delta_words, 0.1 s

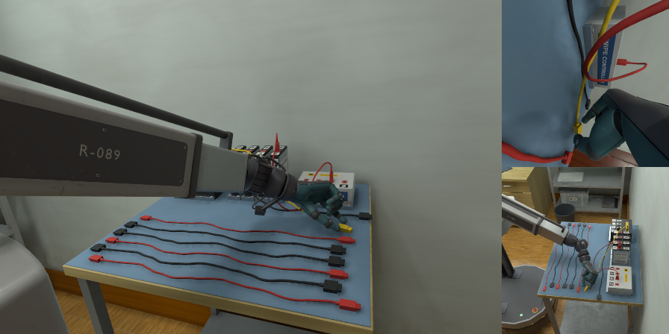R 176 365 631, 61 60 -52, 65 0 76, 8, tips 15 28 122, 15 67 123, 6 36 87, -8 32 79, -18 32 70. Base. Camera 386, -3 31 95, 100 9 0

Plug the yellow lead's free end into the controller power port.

R right 2 down 11 near 1 tipaway 0 open 1t500500500i500500500m500500500r499499499l500500500 B500500500
